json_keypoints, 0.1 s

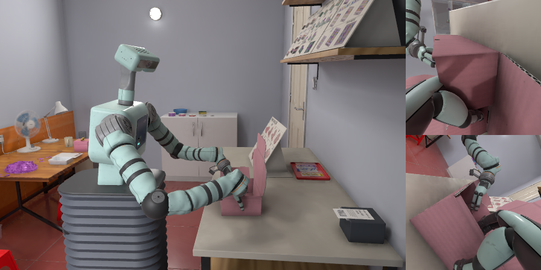R 518 -119 51, 25 28 -93, -2 96 28, 46, tips 12 10 105, 18 70 105, 3 68 105. L 525 104 26, 68 0 -73, 0 100 0, 0, tips 10 -34 104, 18 -44 105, 2 -44 105. Base. Camera 432 -1316 573, -5 98 -20, 100 5 -2
{"right": {"points": [488.3, -153.0, 162.2, 519.0, -150.9, 41.6, 517.4, -87.5, 60.5], "thumb": [12.4, 10.5, 104.7], "index": [17.9, 70.1, 105.3], "middle": [3.1, 68.3, 105.1]}, "left": {"points": [442.8, 103.6, 113.4, 524.7, 113.9, 25.6, 524.7, 93.9, 25.6], "thumb": [10.5, -34.4, 104.1], "index": [17.5, -44.0, 104.7], "middle": [2.4, -43.8, 105.0]}, "base": [0.0, 0.0, 0.000]}

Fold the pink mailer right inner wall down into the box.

{"right": {"points": [491.6, -139.6, 145.4, 521.0, -150.1, 25.0, 519.7, -86.2, 36.6], "thumb": [12.5, 11.0, 104.8], "index": [17.1, 67.7, 105.3], "middle": [2.5, 68.0, 105.3]}, "left": {"points": [442.1, 105.0, 106.6, 524.7, 114.8, 19.6, 524.7, 94.8, 19.6], "thumb": [16.8, -63.3, 88.2], "index": [16.7, -27.0, 95.8], "middle": [4.0, -34.1, 100.1]}, "base": [-0.1, 0.0, 0.000]}
